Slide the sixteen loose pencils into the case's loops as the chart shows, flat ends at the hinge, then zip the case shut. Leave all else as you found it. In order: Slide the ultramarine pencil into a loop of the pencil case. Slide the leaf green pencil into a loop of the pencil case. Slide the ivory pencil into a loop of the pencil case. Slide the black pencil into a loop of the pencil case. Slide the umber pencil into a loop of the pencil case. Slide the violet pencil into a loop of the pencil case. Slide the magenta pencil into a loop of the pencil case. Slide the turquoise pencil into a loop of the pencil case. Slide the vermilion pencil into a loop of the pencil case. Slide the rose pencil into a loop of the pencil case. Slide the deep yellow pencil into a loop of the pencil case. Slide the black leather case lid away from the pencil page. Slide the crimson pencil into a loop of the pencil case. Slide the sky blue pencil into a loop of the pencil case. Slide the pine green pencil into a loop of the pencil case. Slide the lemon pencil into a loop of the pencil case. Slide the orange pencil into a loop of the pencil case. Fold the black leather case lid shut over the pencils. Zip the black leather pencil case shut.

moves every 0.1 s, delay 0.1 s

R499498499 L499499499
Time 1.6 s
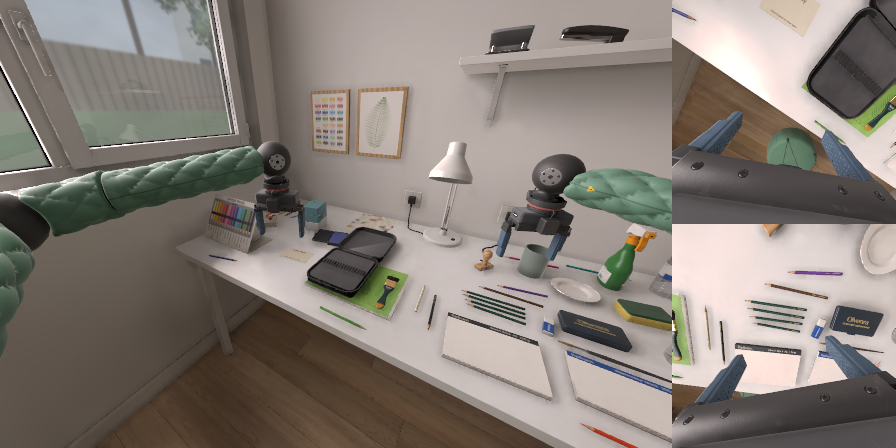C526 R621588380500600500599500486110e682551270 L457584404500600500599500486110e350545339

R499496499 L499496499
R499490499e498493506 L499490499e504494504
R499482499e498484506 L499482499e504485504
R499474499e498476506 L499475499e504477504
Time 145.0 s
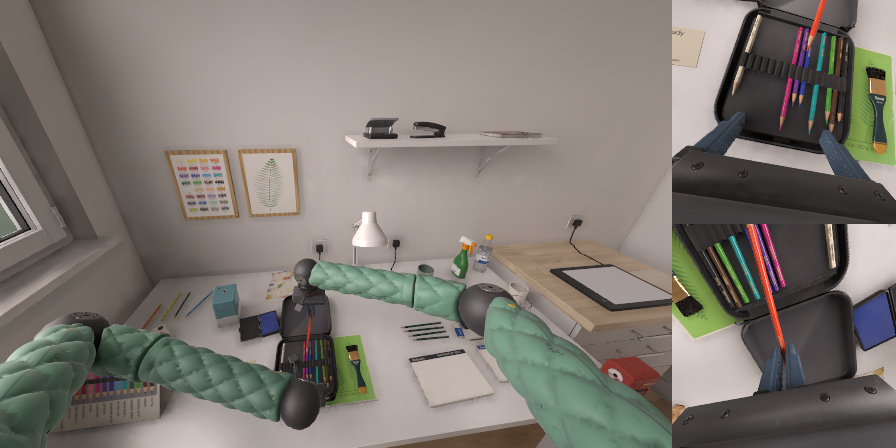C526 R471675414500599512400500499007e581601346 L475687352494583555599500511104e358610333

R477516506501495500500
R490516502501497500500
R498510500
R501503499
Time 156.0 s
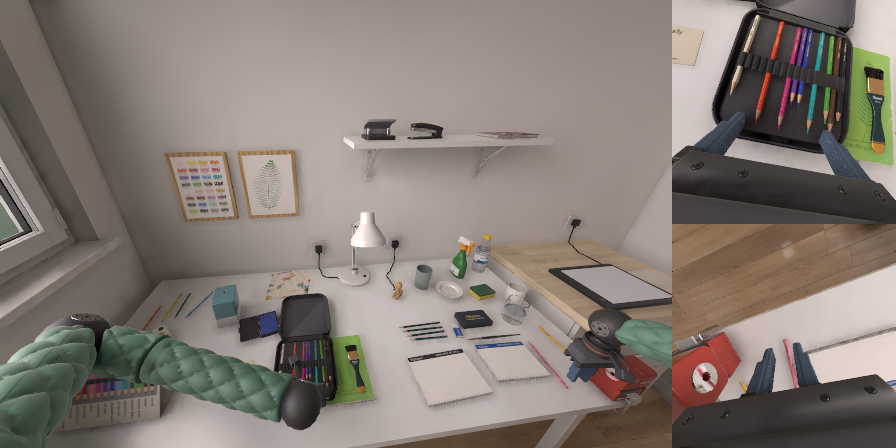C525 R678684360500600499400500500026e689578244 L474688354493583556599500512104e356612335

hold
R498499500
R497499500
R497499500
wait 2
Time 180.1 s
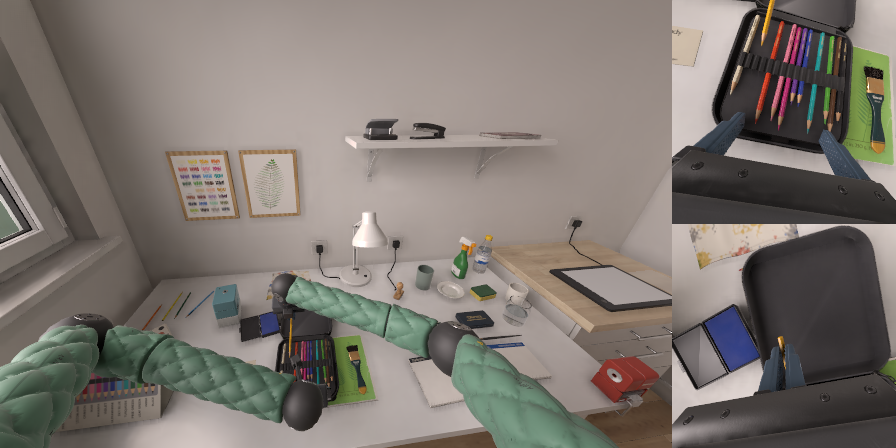C526 R455683417497595530599500511006e567624339 L476688353494583556599500511104e359612334

R503505491 L499508499
R503506487498500500500
R503504485497500500500
R503502485497500500500
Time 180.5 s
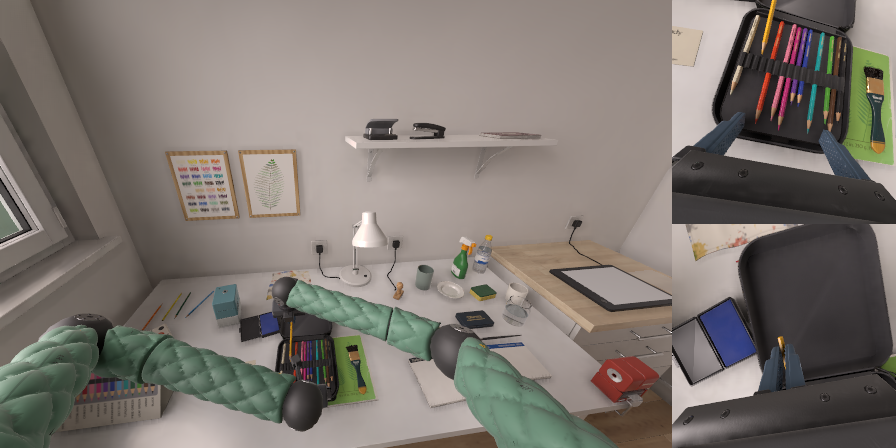C526 R455685414497596529599500512006e568626338 L476688353494583556599500511104e359612334

R502501486498500500500
R502501487
R502501487498499499500
R502500485
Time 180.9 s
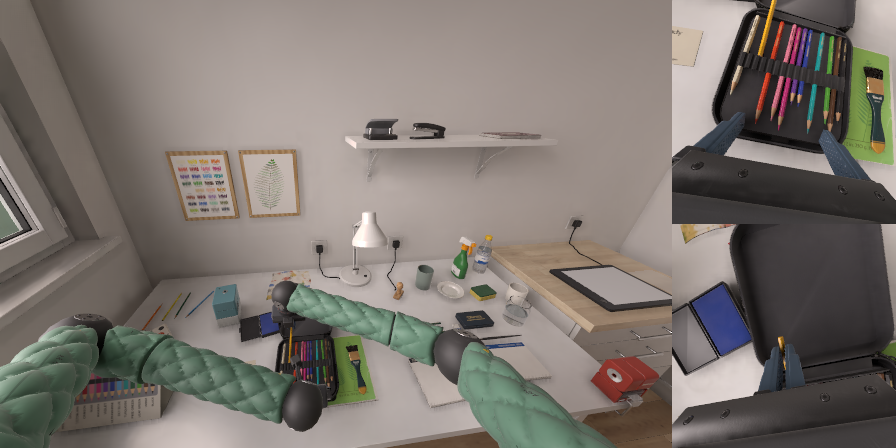C526 R456686409497596527599500511006e570628337 L476688353494583556599500511104e359612334

R502499485499499500500
R502500486
R502500485
R502500486
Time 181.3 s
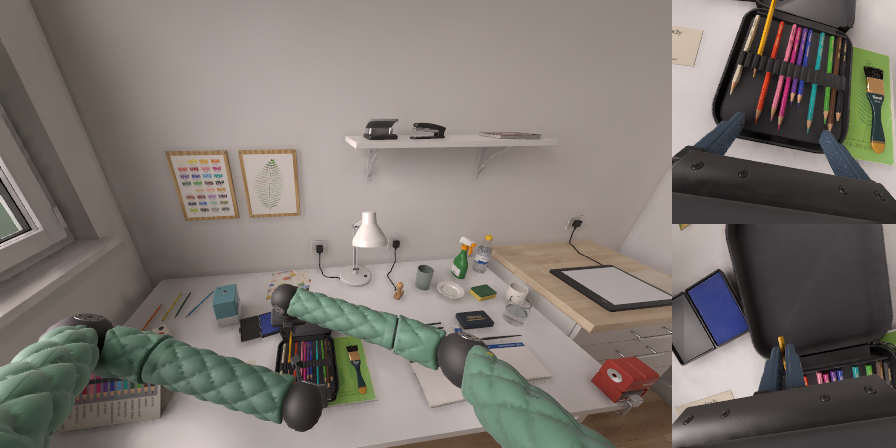C526 R456686404497597526599500511006e572629335 L476688353494583556599500511104e359612334

R502499486500500500500
R502499486
R502499486
R502499485 L499508500
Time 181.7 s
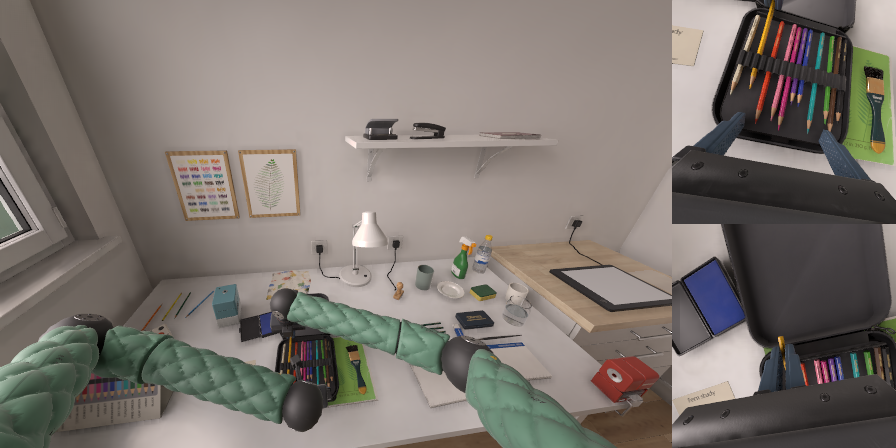C526 R457686399497596526599501511006e574631334 L476688353494583556599500511104e359612334

R502499486
R502500486
R502500486499500500500
R503500485
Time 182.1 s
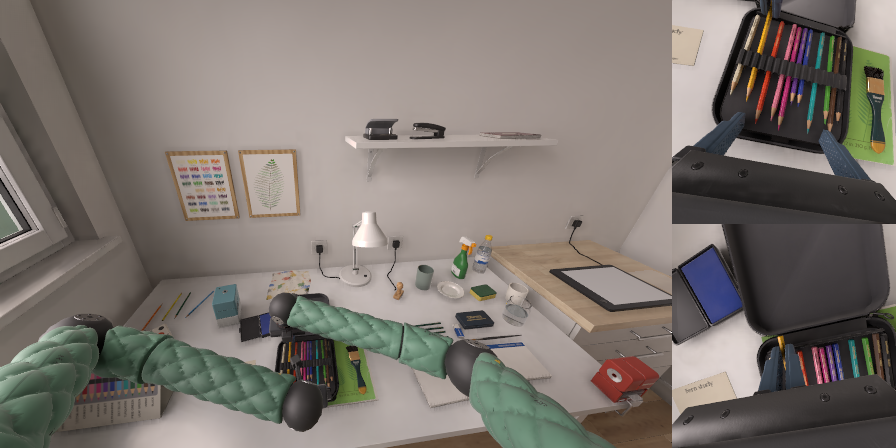C526 R457686395497596526599501511006e576632333 L476688353494583556599500511104e359612334

R502499485
R502499486499499499500
R502499487
R501498491
